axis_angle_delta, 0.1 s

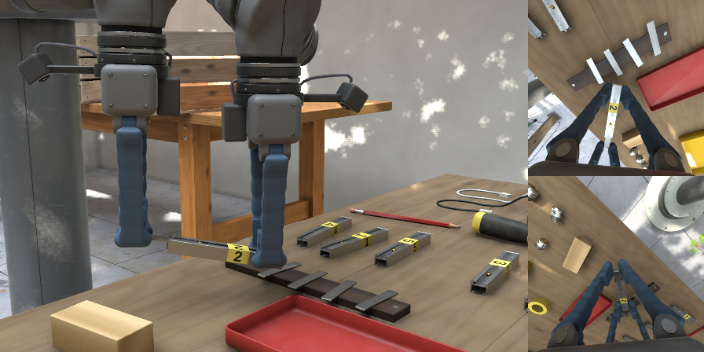R 582 44 800, 0 -4 -100, -96 28 -1, 10. L 616 174 772, -1 -1 -100, 97 -25 0, 17. Camera 1162 -73 971, -89 40 -20, 41 91 -1

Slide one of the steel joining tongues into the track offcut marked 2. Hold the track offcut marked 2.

right rotation: 0.20 -0.14 -0.97 0.2; gripper: 2.8
left position: 0.0 -0.1 0.0; rotation: -0.57 0.24 -0.79 0.2; gripper: 0.0
